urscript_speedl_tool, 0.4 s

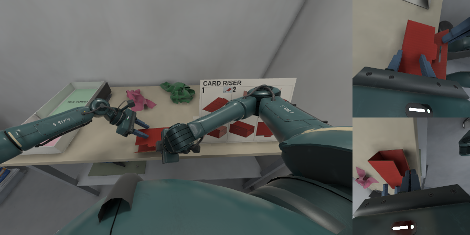R -53 444 245, -30 90 32, 10 36 -93, 3. L -142 437 337, 67 74 6, 10 0 -100, 46. Base. Head -20 46. Camera 509, 0 71 70, 100 0 0

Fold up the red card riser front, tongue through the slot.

speedl(in_tool([0.001, -0.068, 0.001, -0.41, 0.01, 0.11]), a=5) # right
rq_move(255) # right
speedl(in_tool([0.000, 0.000, 0.000, 0.00, 0.00, 0.00]), a=5) # left
rq_move(149) # left
set_base([0.000, 0.000, 0.000])
set_head([0.00, 0.00])
